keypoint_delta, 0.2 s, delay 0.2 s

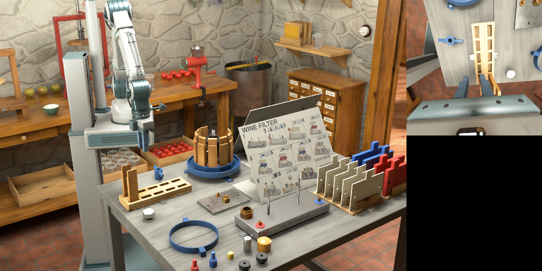R -243 689 1636, -1 100 1, 54 1 -84, 26. Base. Camera 882, -1 37 93, 100 2 0

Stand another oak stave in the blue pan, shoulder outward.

R444512439500500499500500499 B500500500
